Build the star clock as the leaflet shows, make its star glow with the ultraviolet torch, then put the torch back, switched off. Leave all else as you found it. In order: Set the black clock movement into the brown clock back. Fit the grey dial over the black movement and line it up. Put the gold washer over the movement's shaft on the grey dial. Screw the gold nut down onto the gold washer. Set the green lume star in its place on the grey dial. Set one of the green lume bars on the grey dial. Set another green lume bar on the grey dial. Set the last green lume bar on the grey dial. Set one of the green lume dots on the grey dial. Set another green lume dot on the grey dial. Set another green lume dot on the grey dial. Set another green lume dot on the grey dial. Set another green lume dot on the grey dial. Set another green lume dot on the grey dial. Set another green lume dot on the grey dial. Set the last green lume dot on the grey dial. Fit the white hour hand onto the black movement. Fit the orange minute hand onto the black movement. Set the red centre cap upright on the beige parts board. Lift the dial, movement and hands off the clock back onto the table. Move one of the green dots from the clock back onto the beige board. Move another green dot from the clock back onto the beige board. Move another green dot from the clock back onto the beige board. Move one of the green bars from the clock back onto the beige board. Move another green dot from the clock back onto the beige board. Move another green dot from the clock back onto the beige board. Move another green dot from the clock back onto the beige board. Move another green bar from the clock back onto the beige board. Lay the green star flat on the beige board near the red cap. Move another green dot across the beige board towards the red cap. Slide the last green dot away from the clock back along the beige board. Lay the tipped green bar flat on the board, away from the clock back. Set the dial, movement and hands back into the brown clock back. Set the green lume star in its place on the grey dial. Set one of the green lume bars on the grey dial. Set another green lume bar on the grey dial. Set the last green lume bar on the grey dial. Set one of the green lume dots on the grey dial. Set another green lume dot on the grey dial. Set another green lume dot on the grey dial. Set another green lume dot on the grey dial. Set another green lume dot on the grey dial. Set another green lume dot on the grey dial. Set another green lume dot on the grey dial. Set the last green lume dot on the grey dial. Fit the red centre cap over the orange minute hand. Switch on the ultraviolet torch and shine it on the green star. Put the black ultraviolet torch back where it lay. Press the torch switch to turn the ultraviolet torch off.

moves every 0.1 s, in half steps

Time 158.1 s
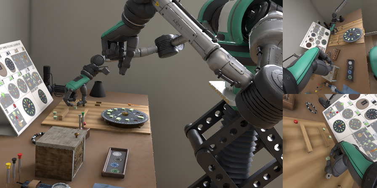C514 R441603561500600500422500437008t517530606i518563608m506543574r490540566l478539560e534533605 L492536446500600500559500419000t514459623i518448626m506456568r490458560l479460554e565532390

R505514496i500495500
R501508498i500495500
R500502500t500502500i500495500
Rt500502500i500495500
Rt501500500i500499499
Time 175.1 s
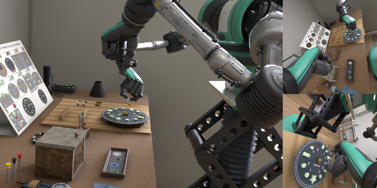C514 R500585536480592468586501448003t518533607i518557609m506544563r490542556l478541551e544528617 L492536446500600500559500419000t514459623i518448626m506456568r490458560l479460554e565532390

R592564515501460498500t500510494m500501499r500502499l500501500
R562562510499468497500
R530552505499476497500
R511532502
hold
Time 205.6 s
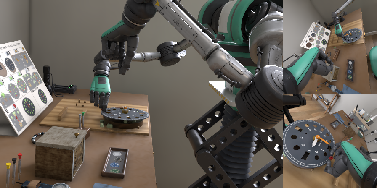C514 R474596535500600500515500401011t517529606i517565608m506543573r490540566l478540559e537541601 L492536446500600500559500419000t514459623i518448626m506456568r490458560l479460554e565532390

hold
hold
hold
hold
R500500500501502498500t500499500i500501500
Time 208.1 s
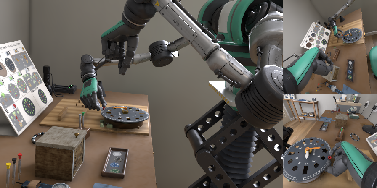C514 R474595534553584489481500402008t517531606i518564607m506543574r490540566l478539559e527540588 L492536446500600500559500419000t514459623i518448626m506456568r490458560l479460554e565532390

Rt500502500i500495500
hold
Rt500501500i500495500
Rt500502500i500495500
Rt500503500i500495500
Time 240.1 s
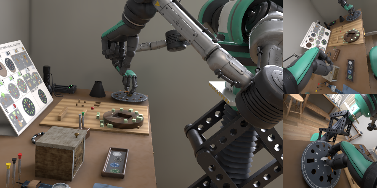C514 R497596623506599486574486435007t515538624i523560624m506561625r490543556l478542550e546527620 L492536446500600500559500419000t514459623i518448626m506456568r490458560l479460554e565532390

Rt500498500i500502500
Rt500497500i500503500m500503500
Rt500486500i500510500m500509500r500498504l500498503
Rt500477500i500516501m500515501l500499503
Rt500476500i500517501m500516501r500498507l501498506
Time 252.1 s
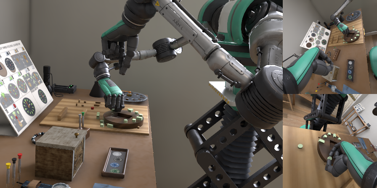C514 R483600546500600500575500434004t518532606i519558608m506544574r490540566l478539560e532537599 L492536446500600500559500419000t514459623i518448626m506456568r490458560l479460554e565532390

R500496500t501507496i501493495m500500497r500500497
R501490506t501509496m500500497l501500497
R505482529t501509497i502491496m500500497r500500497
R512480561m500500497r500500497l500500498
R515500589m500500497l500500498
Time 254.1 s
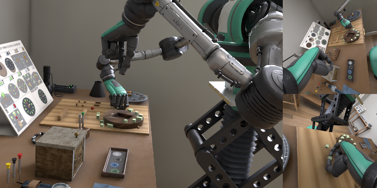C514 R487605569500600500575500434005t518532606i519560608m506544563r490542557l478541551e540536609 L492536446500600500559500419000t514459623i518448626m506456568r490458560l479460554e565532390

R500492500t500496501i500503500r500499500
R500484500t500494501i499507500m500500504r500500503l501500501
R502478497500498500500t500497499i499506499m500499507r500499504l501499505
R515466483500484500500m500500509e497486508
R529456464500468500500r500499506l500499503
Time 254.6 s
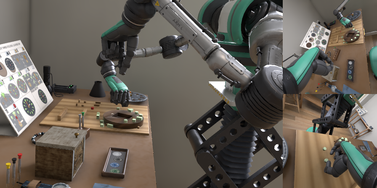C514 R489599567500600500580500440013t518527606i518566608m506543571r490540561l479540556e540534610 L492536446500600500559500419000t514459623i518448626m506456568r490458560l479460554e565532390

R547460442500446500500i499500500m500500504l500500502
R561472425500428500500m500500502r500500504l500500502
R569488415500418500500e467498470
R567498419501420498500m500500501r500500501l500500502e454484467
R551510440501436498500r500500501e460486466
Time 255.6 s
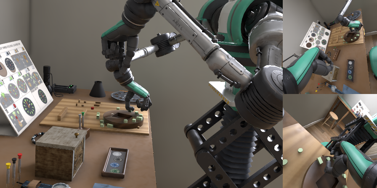C514 R507597545500600500599500515012t518527606i517566608m506543574r490540566l479539560e530532602 L492536446500600500559500419000t514459623i518448626m506456568r490458560l479460554e565532390

R498508499t499503500i500497500
R498516499t500505500i501495500
R497514501
R499508502i500495500
Rt500502500i500495500
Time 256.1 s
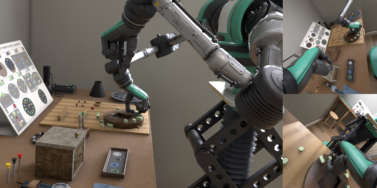C514 R507600545500600500599500515005t518532606i518561608m506543574r490540566l479539560e530533601 L492536446500600500559500419000t514459623i518448626m506456568r490458560l479460554e565532389

Ri501495500
Rt500502500i501495500
Rt500501498i500498498r500500499l500500499
R500496500t501505497i501495496m500500497r500500497l500500498
R501490503t501508496i501493495l501500497
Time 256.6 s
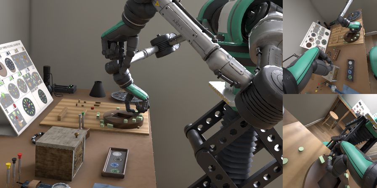C514 R507599545500600500599500515002t518533605i519558607m506543573r490540564l479539558e530533601 L492536446500600500559500419000t514459623i518448626m506456568r490458560l479460554e565532389

R503472514m500500497r500500497e501480517
R508462533t501509497i502491496m500500497r500500497l501501497e505462534
R511474558m500500497r500500497e520462548
R515500578m500500497r500500497l500500498e536474553
R518526582t500508496i501490495m500500497r500500497l500500498
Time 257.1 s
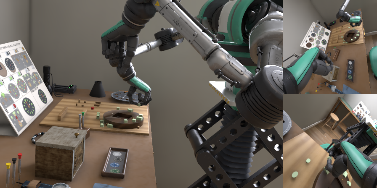C514 R509595558499600500599501515002t518534606i520558608m507543568r490540560l479539555e534526610 L492536446500600500559500419000t514459623i518448626m506456568r490458560l479460554e565532390

R517544572
R511546547m500500497r500501498l500501498
R504538524
R500524507
R500514500t501509496m500501498r499501498l500501499
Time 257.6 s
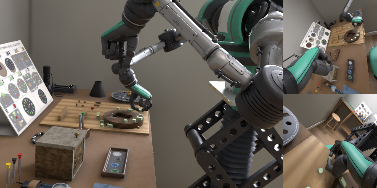C514 R511604567500600500599500515002t518534606i518558608m507543564r491541558l479540552e539526615 L492536446500600500559500419000t514459623i518448626m506456568r490458560l479460554e565532390

R501508498
hold
R500502500m500501499r500502499l500501499
hold
hold
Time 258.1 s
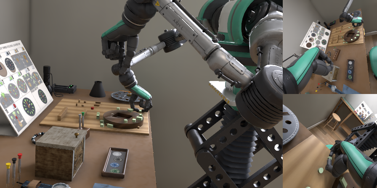C514 R511605566500600500599500515003t518534606i518558608m507545562r490543556l478542551e539527614 L492536446500600500559500419000t514459623i518448626m506456568r490458560l479460554e565532390

Rt501504498i501495497
R500500500t499500500i500499500r500499500l500499501
Rt500499500i500501500
Rt500498500i500502500
R500496500t500497501i500502500
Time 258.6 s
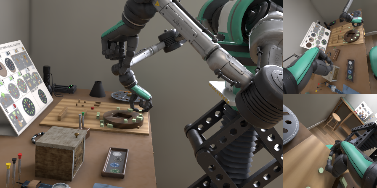C514 R511605566500600500599500515005t518532606i518559608m507545562r490542556l478541552e539527614 L492536446500600500559500419000t514459623i518448626m506456568r490458560l479460554e565532390

R500492500t500496501i500503500
R500486500t500495500i499506499m500499505r500500503l501499502
R499478497500502500500t500498499m500499506r500499503l501499504
R489466484500516500500t500500499m500500506r500499507l501499503
R478456467498534499500i500501500m500500506l501498503
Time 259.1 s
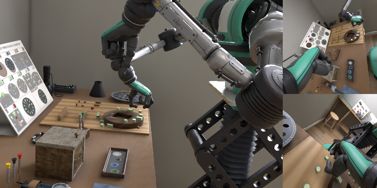C514 R510599564500600500600500508012t518528606i517566608m507544569r490541561l479540555e539526615 L492536446500600500559500419000t514459623i518448626m506456568r490458560l479460554e565532390

R461464445498556499500m500500505l501498503
R452478433500570500500m500499504r500500502e478506479
R460498440500564500500r500500502l500500502e483508482
R471508459498548499500m500500501r500500502
R487508483498526499500
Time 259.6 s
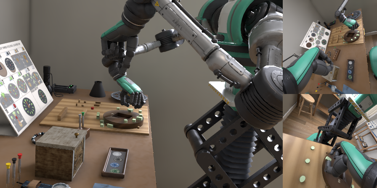C514 R501596551501600500591499459011t518528606i518566608m507544574r490541565l479538558e535527611 L492536446500600500559500419000t514459623i518448626m506456568r490458560l479460554e565532389

R496504495m500500501l500501501
R500502500499502502500i500499500
hold
hold
R501508503t500503500i500497500
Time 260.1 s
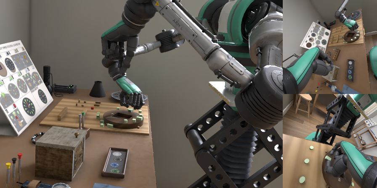C514 R501597551500600500590500457010t518529606i518565608m507543574r490541566l479539559e535528611 L492536446500600500559500419000t514459623i518448626m506456568r490458560l479460554e565532389

R501514503t500505500i501495500
R502514501
Ri501495500
R500504500t500502500i500495500
R500502500i500495500
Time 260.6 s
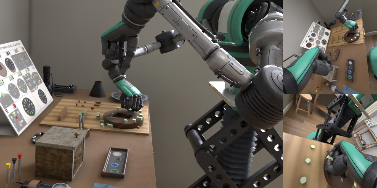C514 R501599551500600500590500457002t518534606i518558608m507543574r490541566l479539559e535528610 L492536446500600500559500419000t514459623i518448626m506456568r490458560l479460554e565532390

Rt500498500i500499500
Rt500502498i500497498m500500499r500500499l500500499
R500496500t500506497i501494496m500500497r500500497l501500497
R502490504t501509496i502493495
R507480523t501507497m500500497r500500497
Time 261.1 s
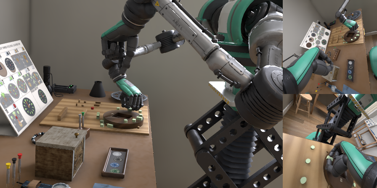C514 R501598551500600500590500457001t518534606i519557607m507543572r490541563l479539557e535528611 L492536446500600500559500419000t514459623i518448626m506456568r490458560l479460554e565532390

R512474545t501509496i502491495m500500497r500500497l501500498
R519486568m500500497l500500498
R526504584m500500497r500500497l500500498
R527522590m500500497r500500497l500500498
R524532583
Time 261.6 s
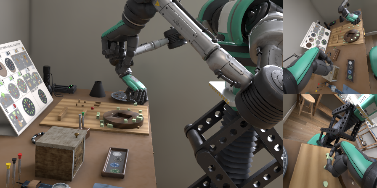C514 R506598571500600499590500457001t518534606i520557608m507544567r490540559l479539554e545523621 L492536446500600500559500419000t514459623i518448626m506456568r490458560l479460554e565532390

R517536560m500500497r500501497l500501498
R510532534
R503522514
R502514504m500501498r499501499l500501499
R500508500
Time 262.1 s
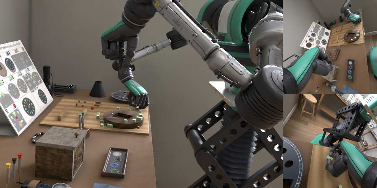C514 R508605577500600500590500457001t518534606i520557608m507544564r490542556l478541551e549524623 L492536446500600500559500419000t514459623i518448626m506456568r490458560l479460554e565532390

R500504500
hold
hold
Rt501507497i501493496r500501500l500501500
Rt500502499i500497499l500501500
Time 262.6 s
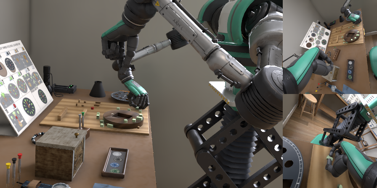C514 R508605577500600500590500457001t518534606i520557608m507545563r490542556l478542551e549524622 L492536446500600500559500419000t514459623i518448626m506456568r490458560l479460554e565532390

R500500500t500499500i500501500r500499500l500499500
Rt500498500r500499500l500499500
R500496500t500497501i500502500
R500492500t500497500i500503500e496488502
R500486500t500494501i499507500m500500502r500500501l501500501e498488503
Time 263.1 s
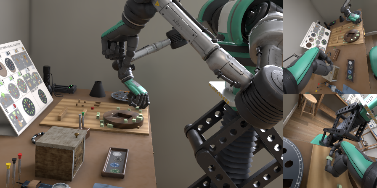C514 R508604578500600500590500457006t518531606i520560608m507545563r490541556l478541551e548523623 L492536446500600500559500419000t514459623i518448626m506456568r490458560l479460554e565532390

R500478496t500496500m500499506r500499502l501498503
R503466480500498500500t499498500i498505500m500498507r500499506l501499505
R503456457m500499507r500499504l500499503
R505460430500496500500m500500505r500500503l500500502
R505468412500496500500m500501504r500500502l500500502
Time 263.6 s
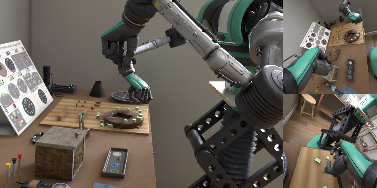C514 R509595567500600500591500459012t517528606i517566608m507543572r490540562l478539556e547522622 L492536446500600500559500419000t514459623i518448626m506456568r490458560l479460554e565532390

R507480401500496500500
R506490398500496500500r500500502
R506500398500496500500r500500502l501500502e454524453
R508508404500496500500r500500502e456522449
R506514426500496500500r500500502
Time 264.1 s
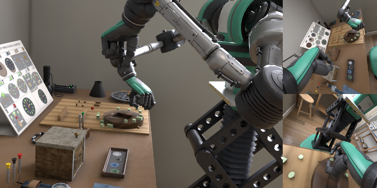C514 R511594541500600501593500463012t517528606i517566608m507544574r490540565l479539559e536528611 L492536446500600500559500419000t514459623i518448626m506456568r490458560l479460554e565532390

R505518454l500500501
R503514480
hold
R500500500
hold
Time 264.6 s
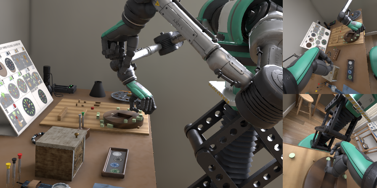C514 R511597537500600500593500463012t517528606i517566608m507544574r490540566l478539560e534530607 L492536446500600500559500419000t514459623i518448626m506456568r490458560l479460554e565532390

hold
hold
R499508502t500505500i500495500
R497516501
R497514501i501495500
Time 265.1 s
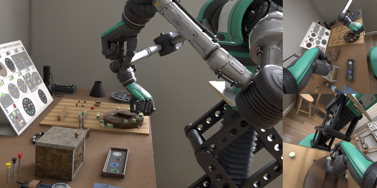C514 R511599537500600500593500463006t517532606i518562608m507544574r490540566l478539560e534531607 L492536446500600500559500419000t514459623i518448626m506456568r490458560l479460554e565532390

R499508502i501495500
Ri501495500
R500502500t500501500i500495500
Rt501499500i500499499
R500500500t501503498i501496497m500500498r500500498l501500498
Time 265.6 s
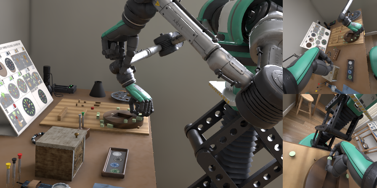C514 R511599537500600500593500463004t517532606i518558608m507544574r490540566l478539559e534531606 L492536446500600500559500419000t514459623i518448626m506456568r490458560l479460554e565532390

R500496500t501507496i501493495m500500497r500500497
R500490504t501508496i501493496m500500497l501500497
R491476525t501509496i502491496m500500497r500500497
R482466552t500507497i501492497m500500497r500500497l501500498
R472474579t500504499i501494498m500500497l500500498
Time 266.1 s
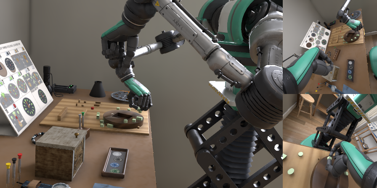C514 R508594544500600500593500463002t518534606i518558608m507544569r490540561l479539556e535529610 L492536446500600500559500419000t514459623i518448626m506456568r490458560l479460554e565532390

R467490599t500503499i501496498m500500497r500500497l500500498
R464506607t500503498m500500497l500500498
R463514606t500504498i501495497m500500497r500501497l500501498
R462526603t500505498i500494497m500500497l500501498e509486515
R466534597t500506497i500493496
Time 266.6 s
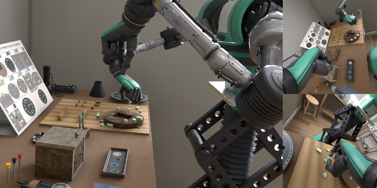C514 R499598572500600500593500463002t518534606i518558608m507544564r490541558l479540553e540524617 L492536446500600500559500419000t514459623i518448626m506456568r490458560l479460554e565532390

R476538570i501492496m500501498r500501499l500501499
R486536541t501508496i502492495l500501499
R494526517i502491495r499501499
R498514503t501507496i502492495r499501499l500501499
R499506497t500504498i501495497
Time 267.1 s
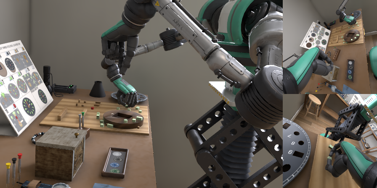C514 R496605580500600500593500463002t518534606i519558608m507545563r490542556l478542551e540525616 L492536446500600500559500419000t514459623i518448626m506456568r490458560l479460554e565532390

R501504498t500503498i500496498r500501499
Rr500501500
R500502500
Rt500504498i501494497
Rt500505498
